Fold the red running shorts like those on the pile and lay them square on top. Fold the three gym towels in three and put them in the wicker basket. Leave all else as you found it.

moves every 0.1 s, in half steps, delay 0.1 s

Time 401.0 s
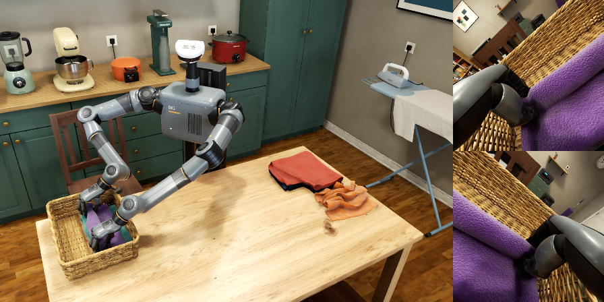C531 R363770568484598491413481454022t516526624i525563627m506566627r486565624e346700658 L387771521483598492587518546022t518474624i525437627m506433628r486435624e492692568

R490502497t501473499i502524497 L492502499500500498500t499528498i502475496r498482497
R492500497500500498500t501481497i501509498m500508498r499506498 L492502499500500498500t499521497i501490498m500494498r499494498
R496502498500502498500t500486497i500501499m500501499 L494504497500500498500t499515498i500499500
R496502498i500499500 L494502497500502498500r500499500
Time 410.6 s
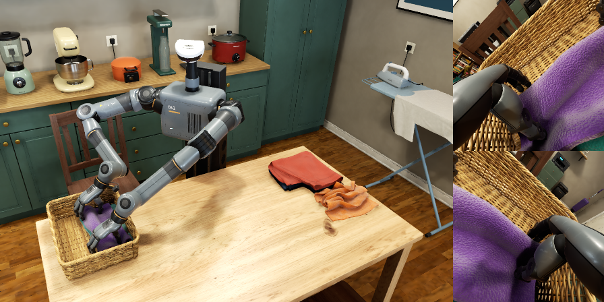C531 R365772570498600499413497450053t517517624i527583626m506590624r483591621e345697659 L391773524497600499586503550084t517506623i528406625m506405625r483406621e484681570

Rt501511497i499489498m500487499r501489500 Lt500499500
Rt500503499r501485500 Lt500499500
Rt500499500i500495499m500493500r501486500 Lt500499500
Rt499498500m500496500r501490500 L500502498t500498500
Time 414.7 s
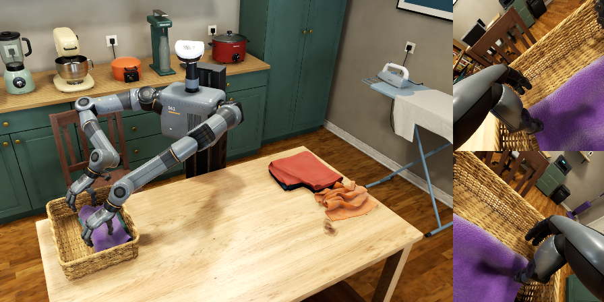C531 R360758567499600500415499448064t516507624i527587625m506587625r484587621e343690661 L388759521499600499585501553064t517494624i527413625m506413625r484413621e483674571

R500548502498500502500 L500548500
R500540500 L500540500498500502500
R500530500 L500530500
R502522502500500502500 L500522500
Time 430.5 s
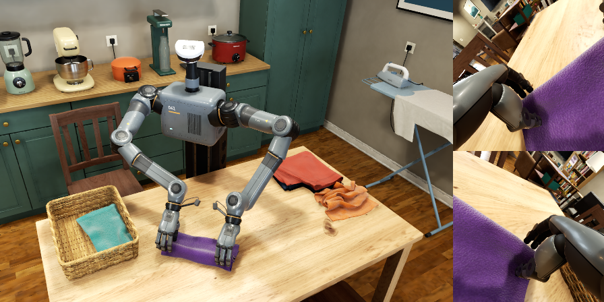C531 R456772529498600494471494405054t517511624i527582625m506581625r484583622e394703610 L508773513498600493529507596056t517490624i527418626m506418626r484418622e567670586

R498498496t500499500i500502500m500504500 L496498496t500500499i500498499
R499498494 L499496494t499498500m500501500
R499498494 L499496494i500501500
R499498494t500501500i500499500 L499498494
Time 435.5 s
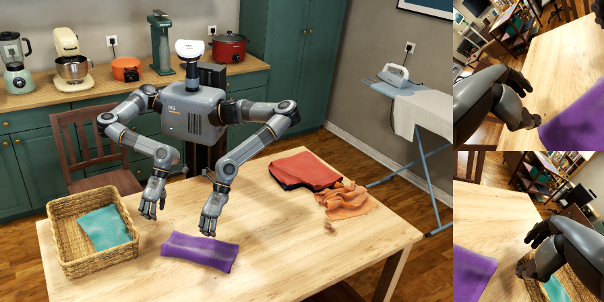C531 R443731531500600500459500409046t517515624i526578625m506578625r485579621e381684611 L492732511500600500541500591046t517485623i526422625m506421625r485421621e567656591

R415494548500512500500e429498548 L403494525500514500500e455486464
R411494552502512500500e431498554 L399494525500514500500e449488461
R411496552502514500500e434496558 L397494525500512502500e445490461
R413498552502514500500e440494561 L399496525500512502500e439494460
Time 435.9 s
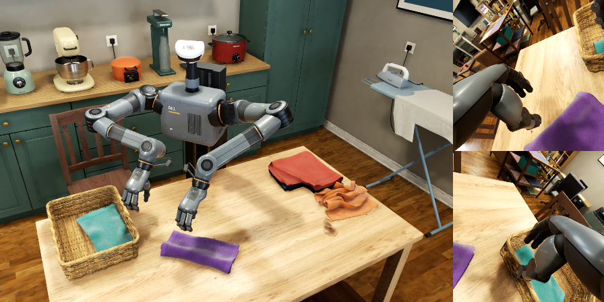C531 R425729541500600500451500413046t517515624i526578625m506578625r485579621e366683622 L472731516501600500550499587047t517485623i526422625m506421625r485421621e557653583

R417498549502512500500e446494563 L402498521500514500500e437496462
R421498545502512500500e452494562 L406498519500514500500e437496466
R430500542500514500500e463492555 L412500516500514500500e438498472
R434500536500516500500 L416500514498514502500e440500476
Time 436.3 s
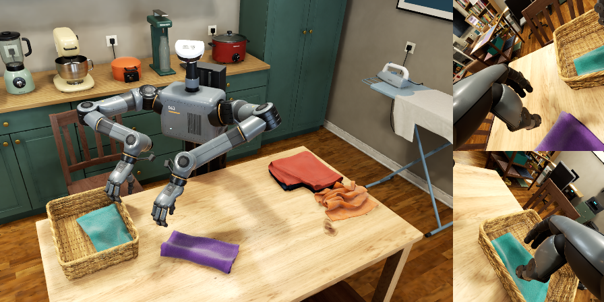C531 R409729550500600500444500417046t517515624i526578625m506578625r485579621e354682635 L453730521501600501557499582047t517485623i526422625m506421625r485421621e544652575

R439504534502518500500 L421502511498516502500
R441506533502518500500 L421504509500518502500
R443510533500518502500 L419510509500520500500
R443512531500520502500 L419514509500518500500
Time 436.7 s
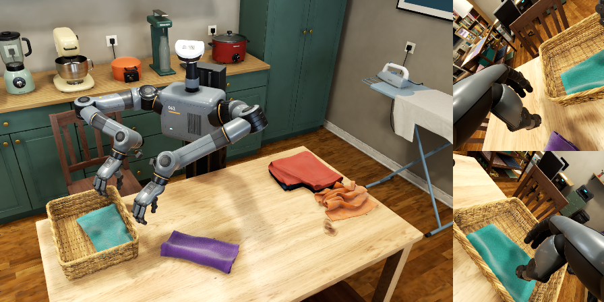C531 R395729558501600500434500425046t517515624i526578625m506578625r485579621e348681646 L435731523500600500566500575047t517485623i526422625m506421625r485421621e531652570

R445518531500520500500 L419516509500518500500e431512488
R445518529500518500500 L421518507500518500500e430512492
R447520529502518500500 L421520505498520502500e432518494
R449522527502518500500 L423522505498518502500
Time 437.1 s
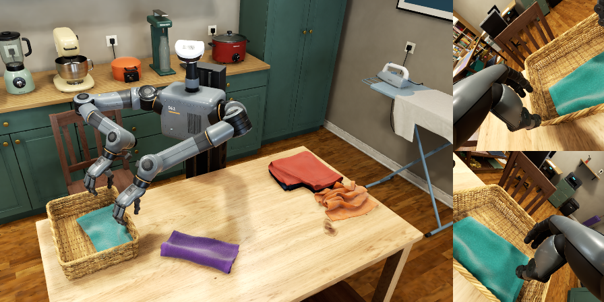C531 R381733566500600500423500436046t517515624i526578625m506578625r485579621e344681655 L415734525501600501577499564047t517485623i526422625m506421625r485421621e515655567

R456522524500516500500 L431520504500516500500
R464518519500514500500 L443518503500514500500
R474514516500510500500 L460512502500510502500
R483510510500508500500 L472510501500506502500
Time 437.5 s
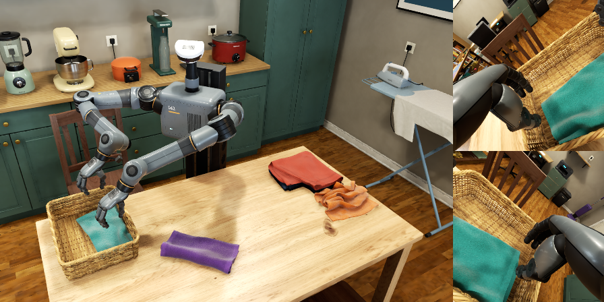C531 R372738571500600500416500446046t517515624i526578625m506578625r485579621e343681661 L400739526501600500584499554047t517485623i526422625m506421625r485421621e502661567

hold
hold
hold
R500500502 L500498500
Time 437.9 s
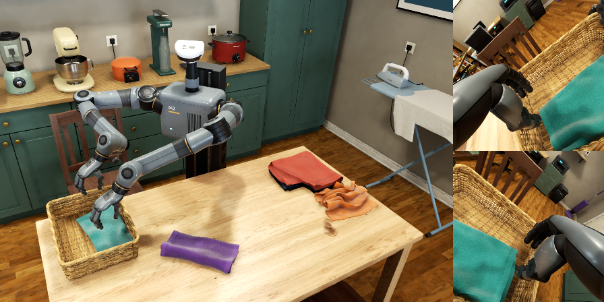C531 R369739572501600500414500449046t517515624i526578625m506578625r485579621e342681663 L397740526500600500586500552047t517485623i526422625m506421625r485421621e499663567

hold
L498500500
R500510500e500504498 L500510500e498508502
R500526500e500520498 L500528500e498524502
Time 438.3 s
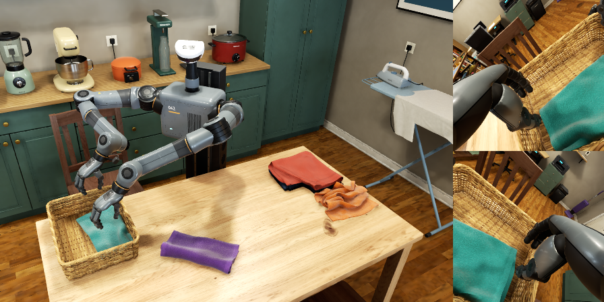C531 R369739572500600500414500449046t517515624i526578625m506578625r485579621e342681663 L396740526500600500586500552047t517485623i526422625m506421625r485421621e499663567

R500540500e500540500 L500542502e500540500
R500546498e500546500 L500546500e500546500
R500546500e500546498 L500544500e500544500
R500534500e500536500 L500534500e500536500
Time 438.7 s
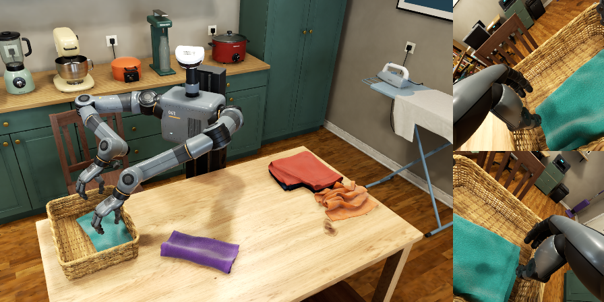C531 R369747572500600500414500449046t517515624i526578625m506578625r485579621e342688663 L396748526500600500586500552047t517485623i526422625m506421625r485421621e498670567

Re500520500 L500516502e500520500
R500502500
hold
hold
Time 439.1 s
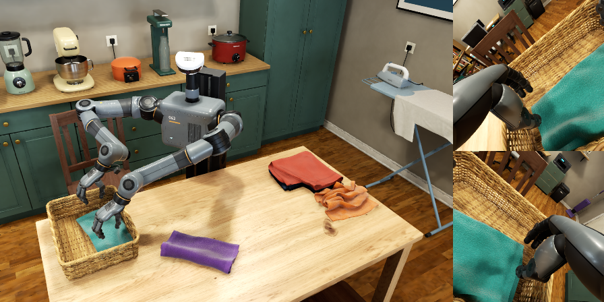C531 R369751572500600500414500449046t517515624i526578625m506578625r485579621e342693663 L396753526500600500586500552047t517485623i526422625m506421625r485421621e499675567

hold
R496504496500500502500t500502500i500498500m500498500r500498500 L498504498t500499500i500501500m500502500r500502500
R491504489t500507500i499493500m500493500r501493500 L494506495t500493500i499507500m500508500r501508500
R486508483t500512500i499488500m500488500r501488500 L489508493498500502500t500488500i499512500m500512500r501512500
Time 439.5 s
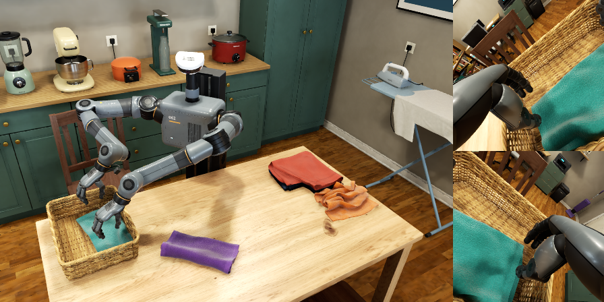C531 R369752572500600500414500449046t517515624i526578625m506578625r485578621e342693662 L396753526500600500586500552046t517484623i526422625m506422625r485421621e498675567

R480510478498500502500t500511500i499488500m500488500r501488500 L487510491t500489500i499512500m500512500r501512500
R476516474498500504500t500511500i499488500m500488500r501488500 L485516489498500502500t500490500i499512500m500513500r501513500
R475520472498500504500t500510500i499494500m500494500r501494500 L481522490498500504500t500490500i499510500m500506500r501506500
R474524474498498504500t500508500i499494500m500494500r501494500 L483526490t500491500i500505500m500506500r501506499
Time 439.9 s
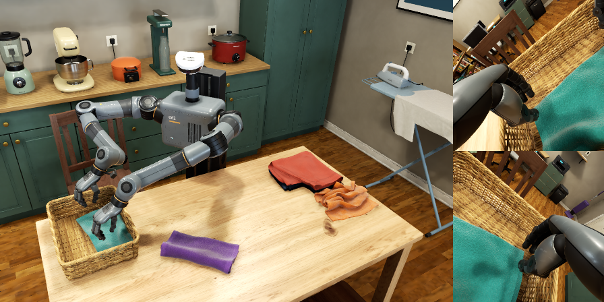C531 R365754567498600499414498449019t517528624i525564625m506564625r486564621e343695660 L393755525499600499586502552020t517472624i525436625m506436625r486436622e495678567

R476526476498498504500t500504500i500496500m500496500r500496500 L485526491498502504500t500496500i500504500m500504500r500504499
R480528480498500504500t500502499i500497499m500498499 L487528491t500500499m500502500
R484530482498500504500t501511496i499492497m500496498 L487530493498500504500t500494498i500506499m500503499
R487530487498500504500t500503499i500498499m500498499 L489530493t500499500i500501500m500501500
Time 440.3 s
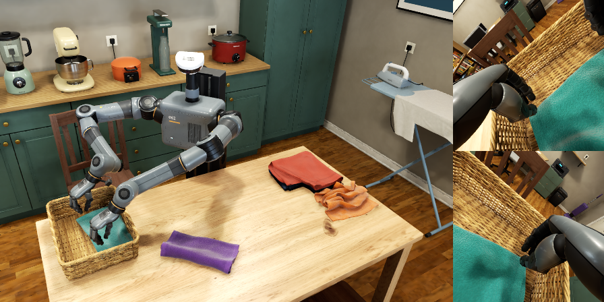C531 R360759562496600498414495448006t517535624i524558625m506558625r486558621e344698657 L390761522497600498586504551006t517465623i524442625m506442625r486442621e492684567

R491532491498500504500t501508498i500495499m500497499e503508494 L492532495498500504500t500497499i500502499m500502499
R490534495t502512496i499493498m500496499 L492532495t500501501i500498500m500499500
R494534497t502514494i499492497 L494536497t500501501
R496534500t500494502i500504501m500503501 L496534496m500499500e484520504
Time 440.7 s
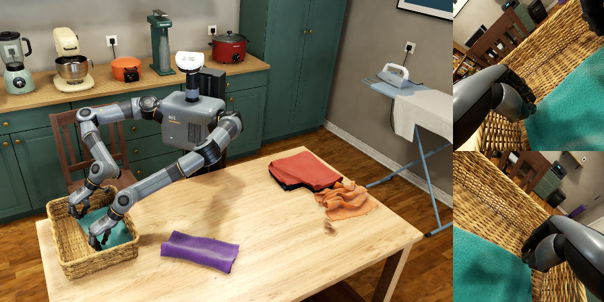C531 R357766559494600497415493449000t517543621i524553623m506554623r486558621e344701656 L388768521494600497586507551001t517462623i524445624m506444624r486443620e489689568

R496530498m500504502 L496532498
R498524500 L498522498
R500516500 L500516500
R500508500 L500508500
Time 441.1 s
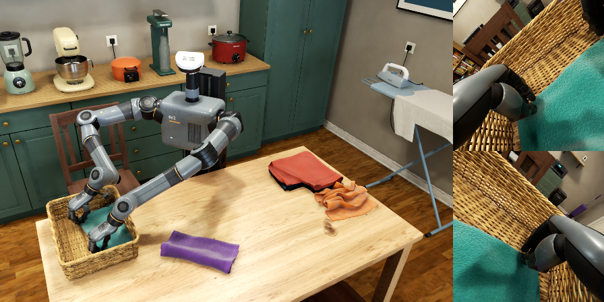C531 R356773559494600497414493449002t517538623i524557624m506557625r486558621e345704655 L387774521494600496586507551004t517464624i524443624m506443624r486443620e486693569

hold
hold
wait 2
R500504500 L500504500
R500506500 L500508500
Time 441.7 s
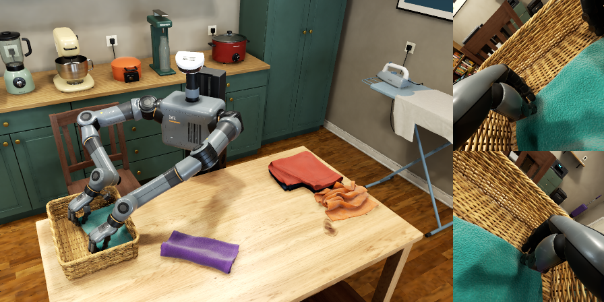C531 R356774559494600496415493449003t517537623i524557624m506557625r486558621e345705655 L387775521494600496586507551004t517464624i524443624m506443624r486443620e486694569

R500506500
hold
Rt499499500
hold
hold
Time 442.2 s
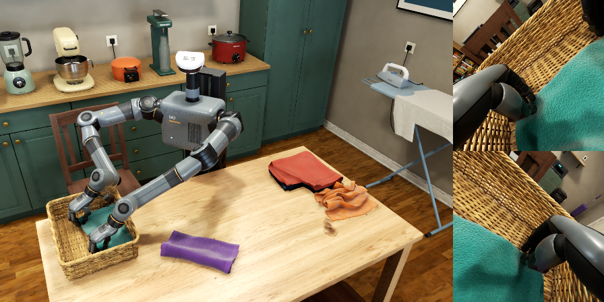C531 R356775559494600496415493449004t517537623i524557624m506557625r486558621e345705655 L387776521494600496586507551004t517464624i524443624m506443624r486443620e486695569

Rt500499501 L500504500
hold
R498502498t500498501 Lt500500499
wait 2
Lr500501500
Rt500499500 Lt501495499i500503499m500501499r500505500
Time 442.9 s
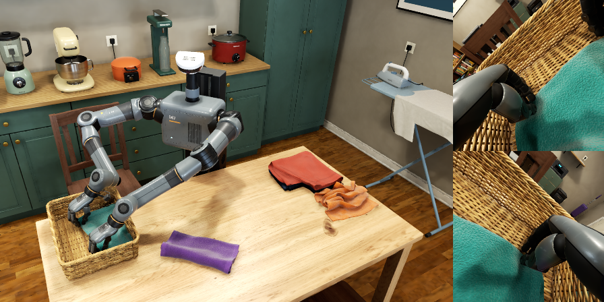C531 R356775559494600496414493449005t517536624i524557624m506557625r486558621e345705655 L387776521494600496586507551004t517464623i524443624m506443624r486443620e486695569

R500504500 Lt501489497i500506498m500503499
R500506500 Lt502484495i499509497m500504499
Li500506498m500503499
R500504500 Lt501493497r500501500
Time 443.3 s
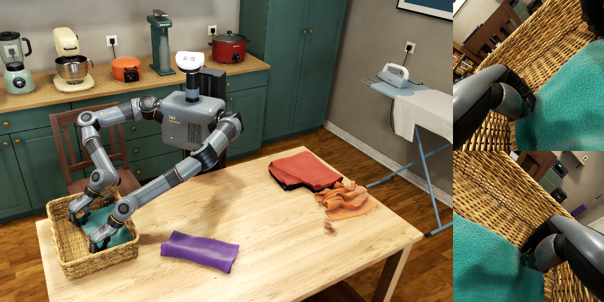C531 R356775559494600496414493449005t517536624i524557624m506557625r486558621e345705655 L387776521494600496586507551000t517456621i524446623m506446623r487447621e486695569

Lt501497499i500504499m500501500r500502500
Lt501500500i500502499m500500501
Lt501502501i500501500m500499501
Lt500502501
L500502500t500503501i500500501
R502504500 L502506498t500503501m500499500
Rm500500499 Lt500503501
Rt500500499
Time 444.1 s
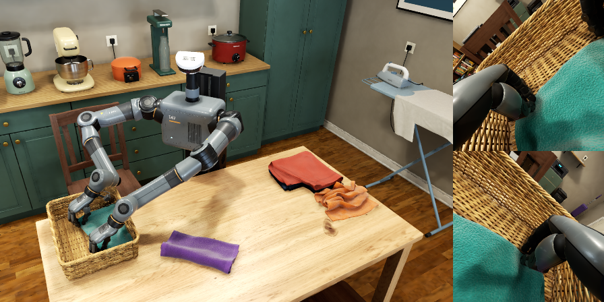C531 R356775559494600496414493449004t517536624i524557624m506557625r486558621e345705655 L387776521494600496586507551000t517458622i524445625m506445624r487449620e486695569

R500504498t500499500 L500504500t500503501
hold
Rm500501500r500498500 Lt500503501
Rt501505498i500497499m500499500r500495500 Li500499499
R500504500t502511497i500494498m500498500
R500506500t502512496i499494498m500497499 Li500499500
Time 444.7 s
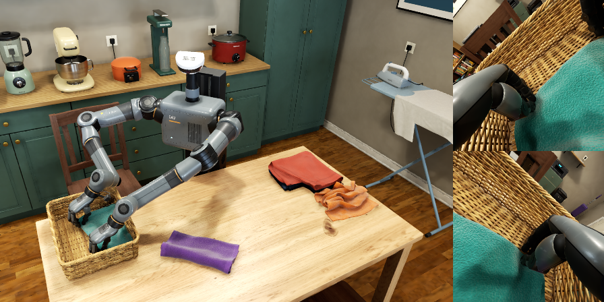C531 R356775559494600496414493449003t516537623i524557624m506557624r487556621e345705654 L387777521494600496586507551000t517459622i524445625m506445624r487449620e486695569

R500506500t501509497i500495498
R498504500t501505498i500496499r500499500
R498502500t501503499i500497499 L500504500
Rt501501500i500498500
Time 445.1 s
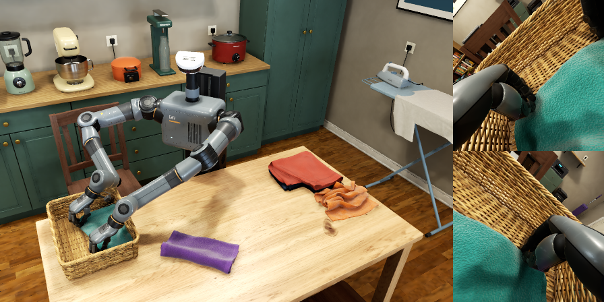C531 R356776559494600496415493449000t517544621i524554624m506555623r487553621e345706655 L387777521494600496586507551000t517459622i524444625m506445624r487449620e486695569

Rt501500500m500501500r500499500
Rt500499501i500499500m500501501
R500506500t500498501
Rt500497501i500500499
R500506500i500501500r500499500
Rt500496501
hold
Rm500501501
Rt500496502 L498504500
R498506500 L496504498
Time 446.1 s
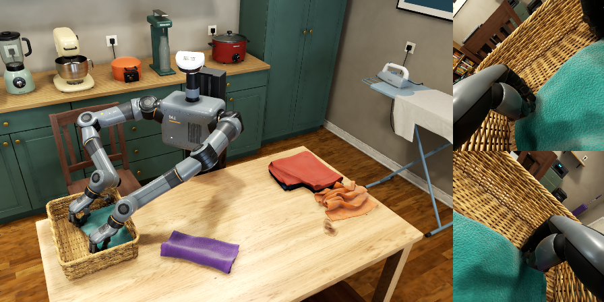C531 R356776559494600496414493449000t517542622i524556624m506555624r487551622e346706655 L387777521494600496586507551000t517459622i524444624m506445624r487449620e486695569

R496506500 L490504497500500502500t500503501
R494506499500502500500 L486504495
R492508497500502502500 L483504492498502504500
R488508497500502502500r500499499 L479504490498502504500
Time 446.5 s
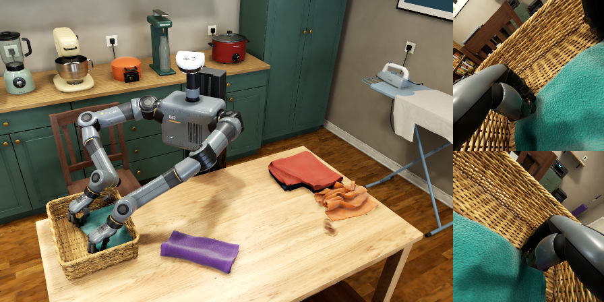C531 R356776559494600496414492449000t518541623i524556624m506555624r487551622e345706655 L385776520493600496586508551001t517462623i524444624m506445624r487449620e484696570

R486508499500502502500 L477506490498502504500
R484508499500504502500 L475506490497502506500
R486508497 L475504490495504506500
R486508497 L475506490
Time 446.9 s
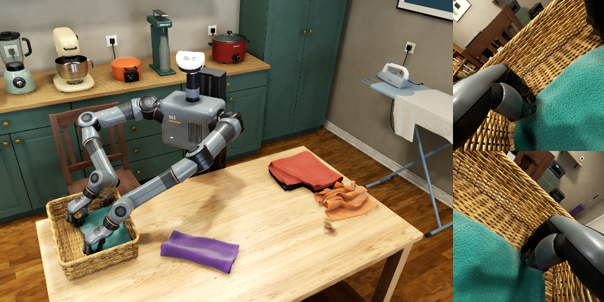C531 R354776558492600496414491451000t518539623i524556624m506555624r487550621e346706654 L381776518490599494586512549001t517462623i524444625m506445624r487449620e481699572

R486508497500502502500 L475506488498502504500
R486508497500504502500 L475504488497502506500
R488508497 L477504490497502506500
R488508497500502500500 L481506490498502504500
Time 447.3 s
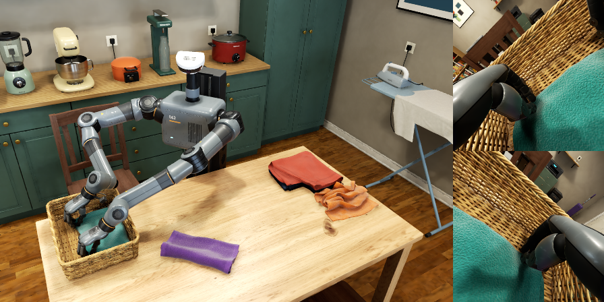C531 R351776558491599495413490452000t517539623i524556624m506555624r487550621e346706654 L376776516486599492587516547001t517462623i524444625m506445624r487449620e475704577

R490508499 L483506492498502504500
R492508499500502502500 L486506495
R494508499
hold
